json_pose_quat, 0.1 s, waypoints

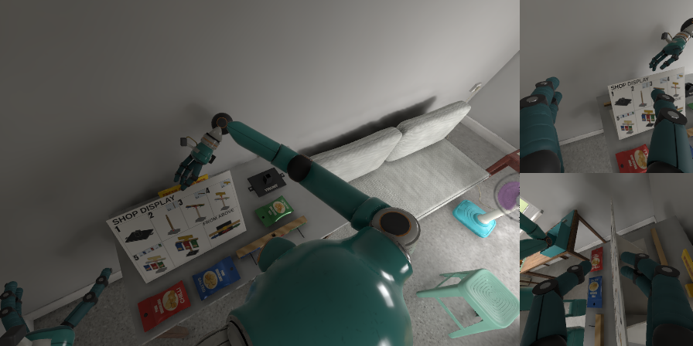R 507 163 306, -32 79 -53, 87 2 -50, 41, tips 0 -30 145, 12 28 147, -12 28 147. L 291 454 439, 94 -21 -28, -26 -96 -14, 126, tips 0 75 145, 12 -74 147, -12 -74 147. Base. Camera 45 200 968, 47 -35 -81, -50 -86 9
{"right": {"position": [0.507, 0.163, 0.306], "rotation": [0.466, -0.689, -0.539, -0.132], "gripper": 0.041, "thumb": [0.000, -0.030, 0.145], "index": [0.012, 0.028, 0.147], "middle": [-0.012, 0.028, 0.147]}, "left": {"position": [0.291, 0.454, 0.439], "rotation": [0.023, 0.787, -0.146, 0.599], "gripper": 0.126, "thumb": [0.000, 0.075, 0.145], "index": [0.012, -0.074, 0.147], "middle": [-0.012, -0.074, 0.147]}, "base": [0.000, 0.000, 0.000]}

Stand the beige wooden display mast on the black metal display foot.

{"right": {"position": [0.502, 0.179, 0.280], "rotation": [0.463, -0.691, -0.539, -0.134], "gripper": 0.025, "thumb": [0.000, -0.021, 0.144], "index": [0.012, 0.022, 0.146], "middle": [-0.012, 0.022, 0.146]}, "left": {"position": [0.291, 0.454, 0.440]}}
